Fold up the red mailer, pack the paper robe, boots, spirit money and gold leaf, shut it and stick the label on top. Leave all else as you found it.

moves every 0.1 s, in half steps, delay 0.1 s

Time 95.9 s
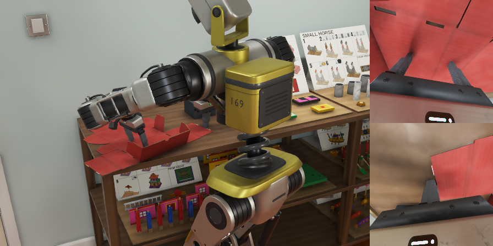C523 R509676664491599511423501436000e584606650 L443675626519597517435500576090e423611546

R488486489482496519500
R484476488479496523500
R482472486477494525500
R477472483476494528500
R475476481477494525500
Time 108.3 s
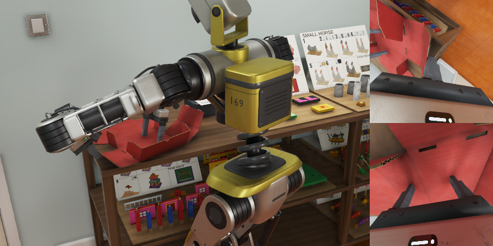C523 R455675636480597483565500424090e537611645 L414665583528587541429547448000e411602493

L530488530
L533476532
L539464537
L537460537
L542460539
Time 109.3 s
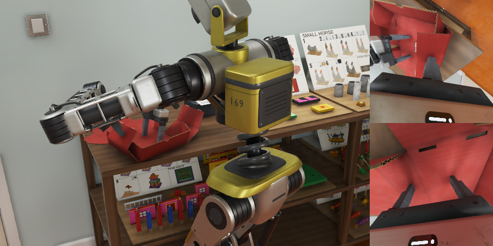C523 R455675636480597483565500424090e537611645 L434652600527588539428545447000e410603508

L468488476
L448482459
L450478460498500502500
R500512500 L462462471495498505500e494468475
R500494498500504500500 L474448487495504507520
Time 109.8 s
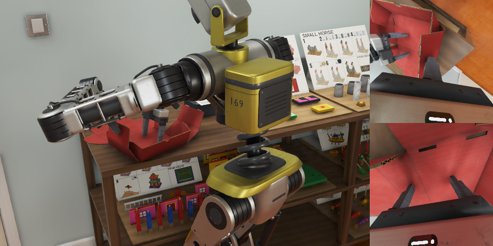C523 R455675636480597483565500424090e537611645 L428648595524590537427542446000e409600503

R501454494500524498500 L475460524498538514500
R502414488499548494494 L471480556499574522531
R503430481500574488500 L472496573499590524500
R507468477500596484497 L473506570501592524520
R510488470498608484500e483502492 L481526565502592526500
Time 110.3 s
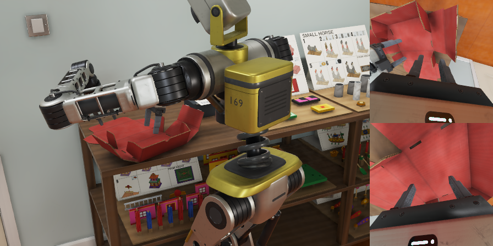C523 R455663633480598490536498407084e538606648 L421640603524594525406529483040e408596518

R512490470498612484496e481502491 L486544562502594526518
R512492470498610484500e474504485 L490554560502592526500
R510492472498604486500 L491556554503586524507
R509494477498580488500 L494546541503566520500
R506496485499552492500 L496532527502544514500
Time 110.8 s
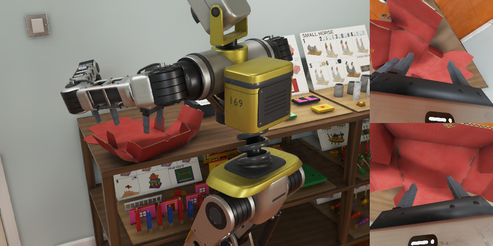C523 R458660625492600503442498419076e532608644 L417650620518598509421509561085e416596543

R503498494499526496500 L496516515501522508500
R502500498500510498500
hold
hold
L500502500
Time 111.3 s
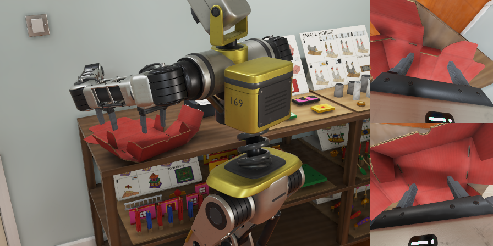C523 R459659623497600504423500436076e530609643 L417654623513599506435504576085e419596549

hold
hold
L500502498
hold
L500502500
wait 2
R500518500 L502516500
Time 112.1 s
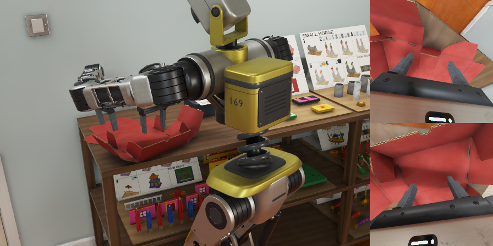C523 R459659623497600504423500436076e530609643 L417655623513599506435504576085e419597548

R500538500 L502536500
R500560500 L502552500e506516503
R500566500 L504558499
R500554500 L502548498
R500536500 L502532498500500500492
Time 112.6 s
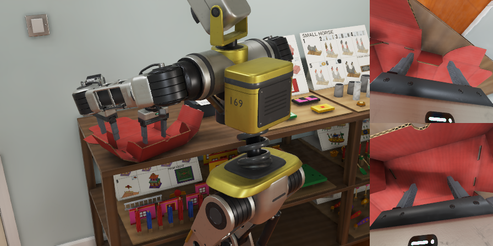C523 R459671623497600504423500436076e530613641 L417666623513599506435504576085e420600549

R500526498 L502514498
R500524500 L504504497500502500494
R500518500 L503498495
R500522500 L505498493500500500500
L509488489498498498500
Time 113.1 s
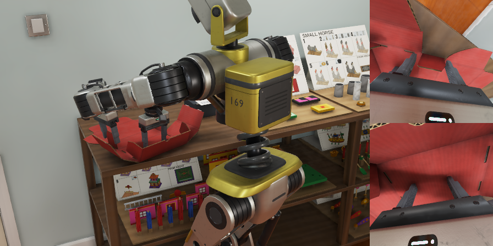C523 R459675623497600504423500436076e530616639 L418668622512599506435503576073e421602548

L514474484493500495500
L521466475491500491500
L528464468488500489516
L536468457486500488500
L542472452486500488528
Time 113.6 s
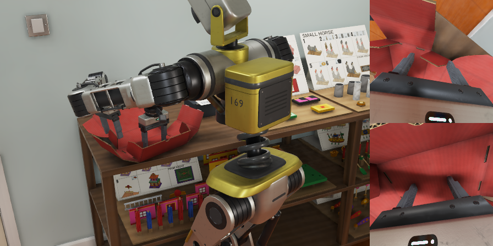C523 R459675623497600504424500435076e530616639 L423660617517598501435511575091e418600545

R500522502 L547480445
L547490443e480498454
L542504450495502497500
L533512459495502497500
L526520468500504500500
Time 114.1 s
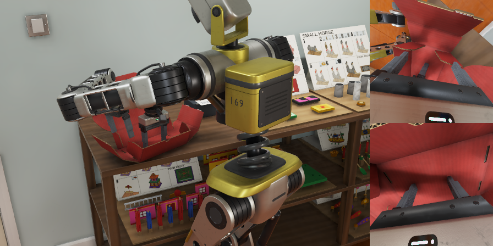C523 R459675623497600504424500435076e530616639 L433655604520598498436514575110e413599535

L519526473505508503500
L509528481507506505500
L505526491507502507497
L500522498505500503500
L498518502500500500487
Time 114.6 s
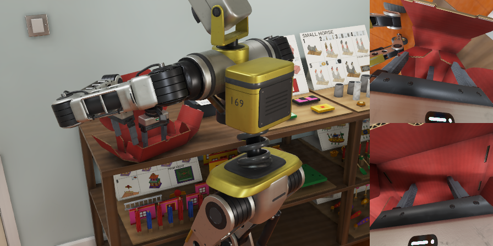C523 R459675623497600504424500435076e530616639 L437658600513599506438504578107e411601527

L501520506498498500500
R500518502 L502520512498496500492
R500494502 L502520514498494500500
R503462504502500502491e504480516 L500520514500492500500
R510418515503500508500e521462533 L497520510
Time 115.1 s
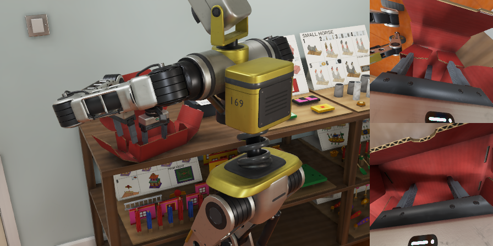C523 R459674623497600504424500436076e530616639 L437658602512599507435502576086e412601528

R524392531506498513478
R544392553511496521500
R558406567514496528484
R571434579513494535500
R581462588509492537485
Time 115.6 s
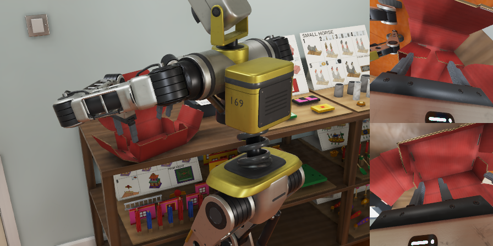C523 R470648635477597513426492433034e546606651 L437658603512599509434501575086e412601529

R585486591505490540500
R588500593505488540488
R587508591505488540500e675454464
R582514586503488538495
R553540559498488533500
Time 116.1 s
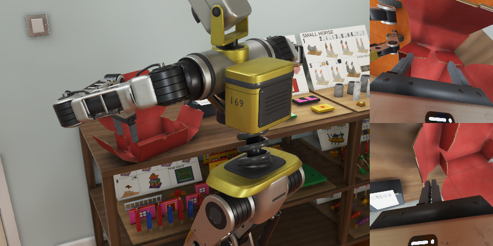C523 R494646658443581514440471425000e592599649 L437658603512599509434501575086e412601529

R516564526495490523515
R477550491496494513500
R453516468499498504540
R449496467500498502500
R456490476498498502520 L498522498494500499484
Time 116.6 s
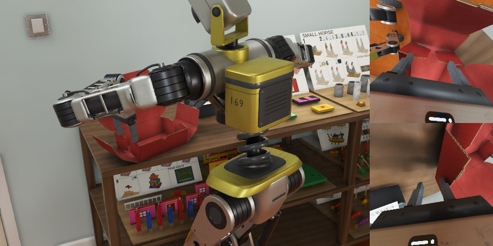C523 R492655659431572509450462422040e601599645 L437658603512599509434501576086e412601529

R459494479496498503500 L496524499496498499500
R459500477496498503500 L496524501498498498480
R458504473498498502500 L496522501498498500500
R462506471498498502500 L496518503498500502500
R475506481498498500500
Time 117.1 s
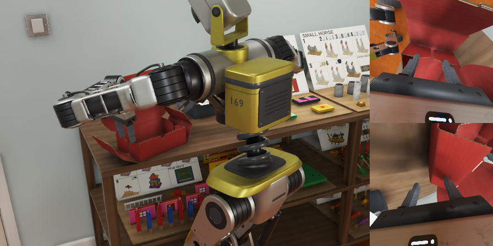C523 R482653652429570505453458422060e593605647 L437659604511599510434500575058e412602529

hold
hold
hold
R479506483
R461510465500502500500
R452514460502502498500e452530503
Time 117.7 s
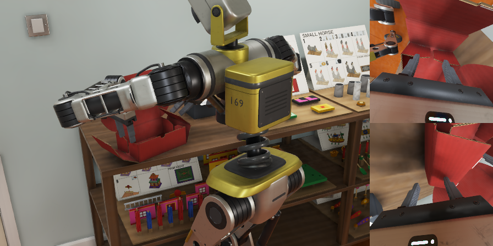C523 R478654650429570505453458422060e589608648 L437659604510599510434499575058e412602529

R461520463503504495496
R479534463510510486500
R497548462515516480492
R503548477521522475500
R501542496522526471494
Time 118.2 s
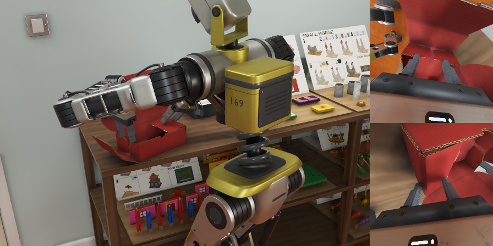C523 R471660639435575515445467423053e577617646 L437659604510599510434499575058e412602529

R499536504522526471500
R497534505519522475490 L498518498
R501526508515516480500
R501520506510512486490
R505512509
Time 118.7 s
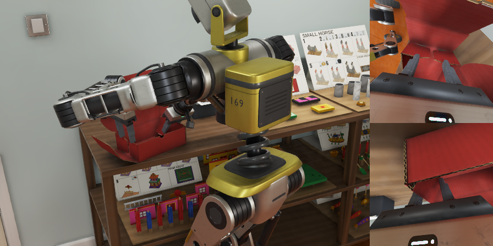C523 R472668640459581542425496434038e561625643 L436659604510599510434499575058e412602529

R505508505500502498490
R507504507498500498500
R505502507498500498490
R509500509500500498490
R507498509502500498492
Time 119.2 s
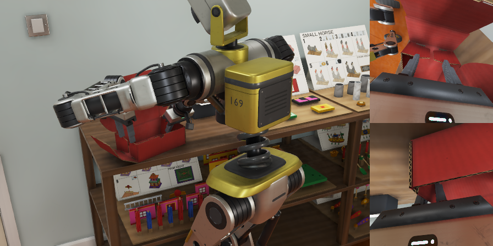C523 R473669641462582544423499436017e561625643 L436659604510599510434499575059e412602529

R507498509502502498492
R505500507502502498494
R503500508500502498494
R503500506500502498494
R503500506502502500495
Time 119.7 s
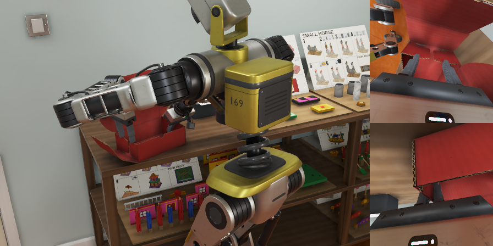C523 R474669642463582543424499436010e562624643 L436659604510599510434499575058e412602529

hold
hold
hold
hold
hold
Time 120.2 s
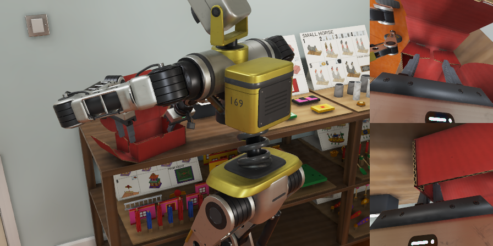C523 R474669642463582544424500436009e562625643 L436659604510599510434499575058e412602529

R501504506500502500509
R501510506
R501520506e500500500
R501530506
R503536504
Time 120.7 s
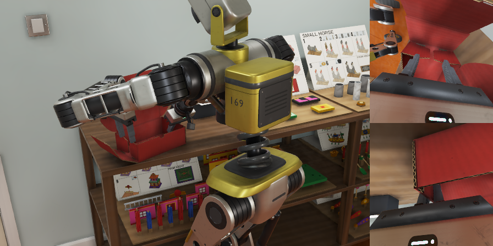C523 R474670642462581544423499436010e562625643 L436659604510599510434499575058e412602529

R503536504
R503540504500500498500
R501542504
R501542506
R501542506
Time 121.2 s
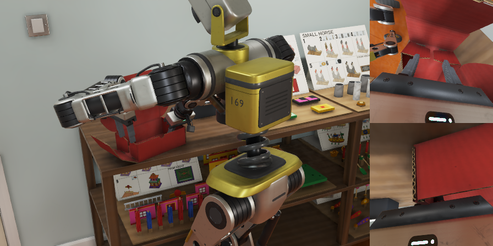C523 R474673642464583543423500436010e562625642 L436659604510599510434499575058e412602529

R501542506
hold
hold
hold
R501530506 L495490497498494498500
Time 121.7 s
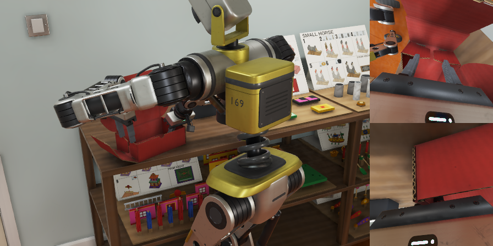C523 R474673642464583542423500436010e562625642 L436659604510599510434499575058e412602529

R501520506505500503490 L491464495501484496484
R499510506 L479444493517454490500
R499502506 L464440485528424484479e482482412
R499502506506500503500 L446454473531410478500e486486387
R499502506 L437470464533408473485e499494377
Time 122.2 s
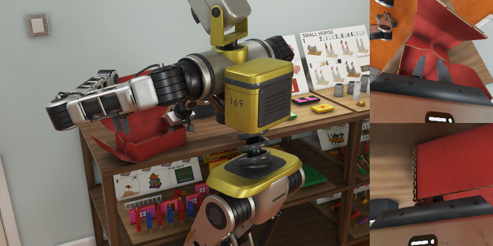C523 R474673642464583542423500436009e562625642 L432650601511596524413498550027e409599518

L425490454536410467500e512492367
L414504449538414465487
L416522449535422463500
L427536456534432465500
L458546475523460475500
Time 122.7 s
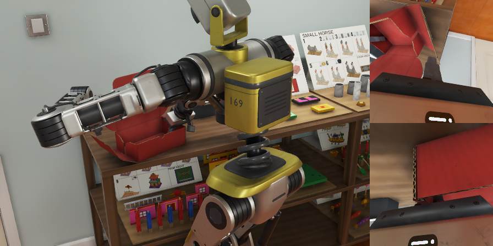C523 R474672642464583543423500436009e562625642 L412647590504580560406523475000e412596485

L490548497512490486500
L503532506
hold
hold
hold
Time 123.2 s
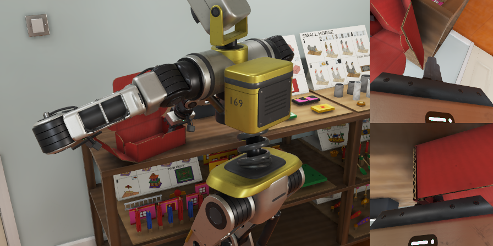C523 R474672642464583543423500436009e562625642 L407656587503573569415538463000e415597480

hold
L500500502
hold
L500500502
L500500502
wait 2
L519498524500500500515
L541494547500500500540
L541490549502500500500
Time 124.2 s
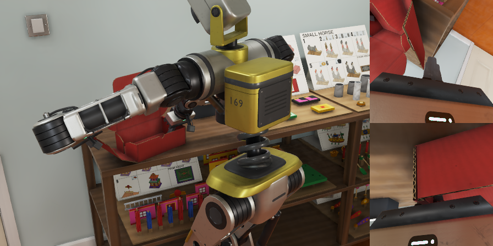C523 R474672642464583543423500436009e562625642 L409656589503573569415538464000e414598481

L531490538502502498530
L527494535501502496500
L531500536501502496500
L533504536504504497500
L537506535e496516533
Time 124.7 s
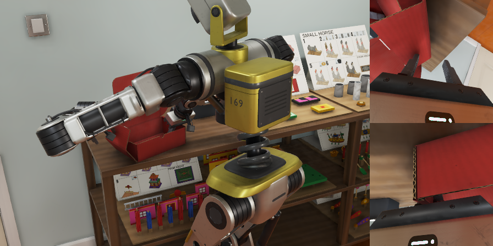C523 R474672642465583543423500436009e562625642 L418653600506571570416541465060e413604490

L539508537
L542508539500500500500
L541512537
L541520531496496503496
L542536512489490512500
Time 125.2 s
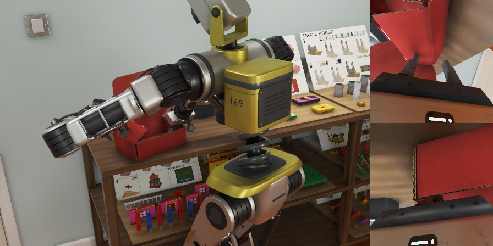C523 R474672642465583543423500436009e562625642 L429655609507570571415542467060e413610500

L540548497483484521495
L523548493477478525500
L504540497476474528494
L496534501475474526500
L494530501477478521490
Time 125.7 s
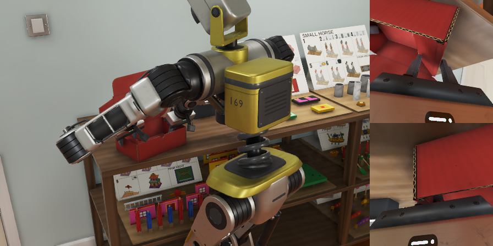C523 R475673642465584542423500436009e562625642 L435664610482579559417520448046e418620511

L492524499482482519500
L494520497487488512490
L491512495493494505500
L495508495496500501490
L493506493
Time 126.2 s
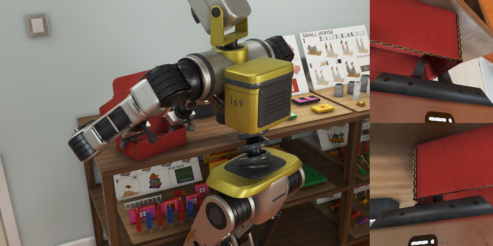C523 R475673642465584543423501436009e562625642 L434669610462581544424500435028e421624521

L491504491498500500490
L491504491498500500490
L489502491496500501490
L491502493494500503490
L491504495494500503490
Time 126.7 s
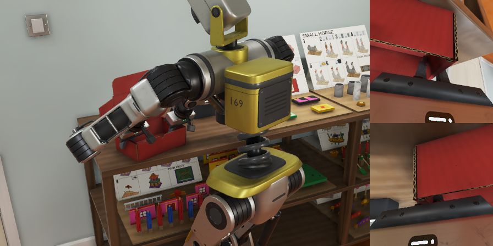C523 R474672642464583542423500436009e562625642 L432668609464581546424502436020e420623519

L493504495494500503490
L493506495494500503490
L494506497494500503491
L495506497496500503491
L495506497496500503492
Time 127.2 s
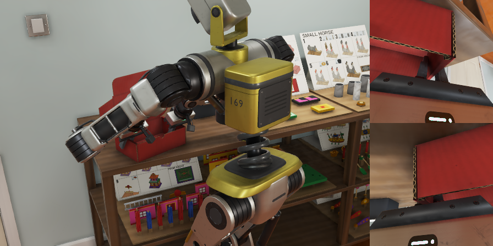C523 R474672642464583542423500436009e562625642 L432668608464582545424502436017e420623519

L495506497
L495506497494500503510
L495506497496500503509
hold
L498508498
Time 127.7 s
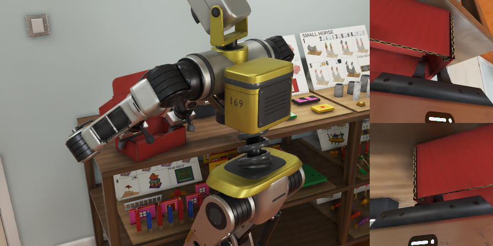C523 R474672642464583543423500436009e562625642 L432668608463582544424501436025e420623519

L498514498498500500489e500498502
L498514498e498496502
L495510497498500500491
L495504497496498503491
L495498497496498503492
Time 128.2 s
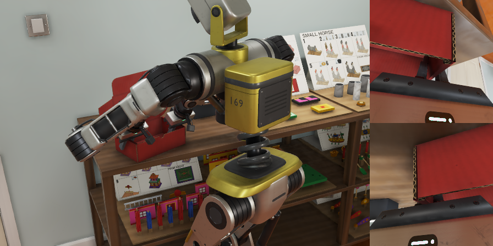C523 R474673642464584542423500436009e562625642 L432669608464582545423502436017e420622519

L496498499496500503492
L498498500
hold
L500500500500500500495
L500500500500500500495
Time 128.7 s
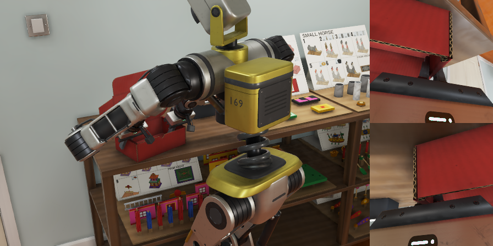C523 R474672642464583543423500436009e562625642 L431668608463582544424500436009e420622519

L500500502500500500495
L500500502
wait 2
L502506500498500500509
L502514500
L502524500
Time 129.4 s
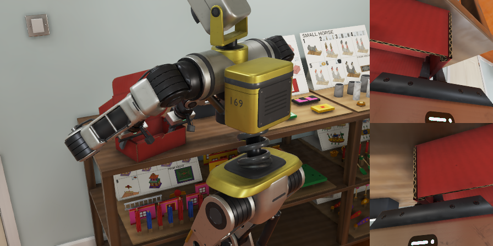C523 R474672642464583543423500436009e562625642 L431669608462582544423499436009e420622519

L502532500
L502534500
L502532500
L500536498
L500538498
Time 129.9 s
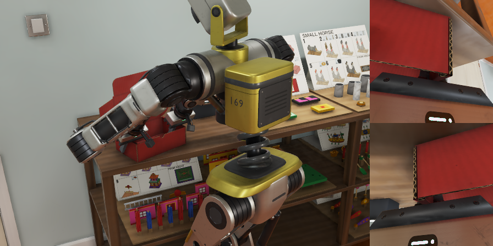C523 R475673642465584542423500436009e562625642 L431672608463582543423500436010e421624519

L500542498
L500542498
hold
hold
hold
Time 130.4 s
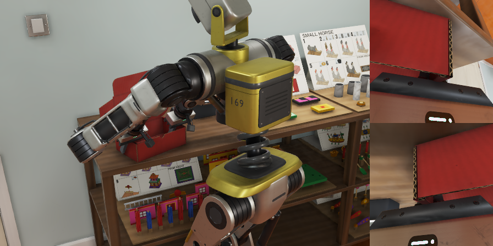C523 R475673642465584542423500436009e562625642 L432673608464583542423500436010e421624519

L498530500
L498520500505498503490
L498510500
R497498505 L500500500
R500484500 L503484495
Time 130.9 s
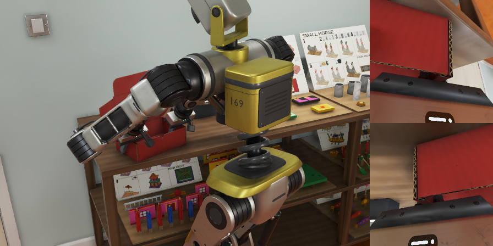C523 R475673642465583543423500436009e562625642 L432673608464583542423500436009e421624519

R509466493 L513468488
R523452477500498502500e512484511 L527454474500498502500e491486493
R532452467500498500500e516484510 L537454463500498500500
R528468472500498500500e513490506 L534468467500498500500
R519484479 L523482477
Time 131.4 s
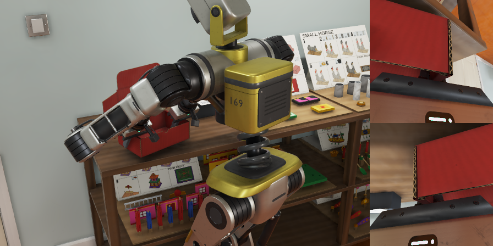C523 R479664638463582544424500435009e565623644 L436664603462582543425500434009e420622517

R511494490 L513494488
hold
hold
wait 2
R500500500500500500500 B499500501
B497500505
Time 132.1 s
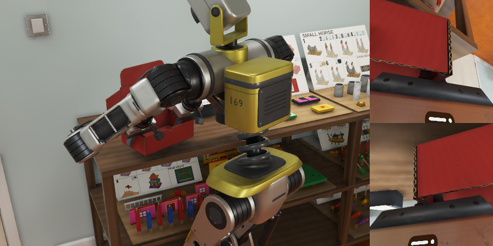C523 R482662635462582543425500434009e566622644 L440662600462582543425500434009e420622516

L500500500500500500500 B493500514
B488500525
R498500498 L500500498 B483499536
B478499545
B474499553
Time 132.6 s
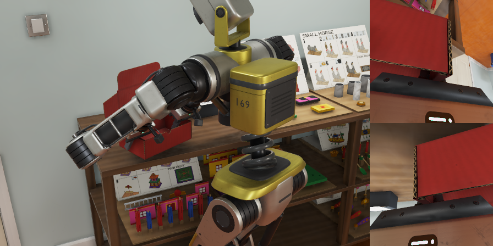C523 R478662628459582541430500429009e562622643 L439662590459582540430500429009e425622506

L502498498 B471499560
B468498567
L500500500500500500500 B465497573
R500500500 B463497577
B462497580
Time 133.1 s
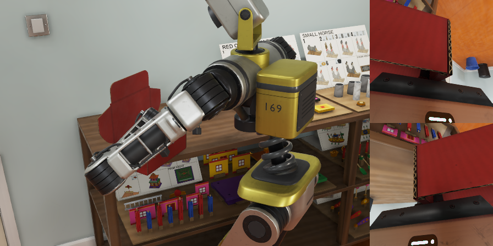C523 R470662603451582530448500415009e549622637 L441662556451582530448500414009e447622471

B461497581
L502500500 B461497581
B462497580
R500500500 B463497577
L500500500 B465498573
